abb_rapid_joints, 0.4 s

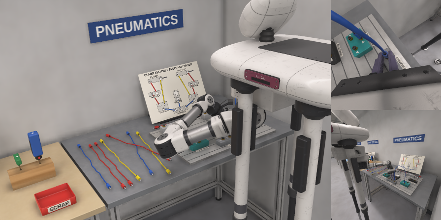R joints -61 69 93 133 78 70 -136, 522 -186 80, -27 -63 -72, -92 39 1, 14. Torso joints 678. Base. Camera -699 938 892, 79 -47 -39, -53 -85 -6
MoveAbsJ [-61.3,68.6,92.9,132.9,77.8,70.5,-135.6], vmax, fine, tool0;
g_MoveTo 14.4;
Set_torso [677.9];
Set_base [0.0,0.0,0.0];

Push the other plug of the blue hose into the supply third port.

MoveAbsJ [-61.6,68.2,94.0,132.5,78.6,70.1,-134.8], vmax, fine, tool0;
g_MoveTo 0.4;
Set_base [-0.2,-0.1,0.0];
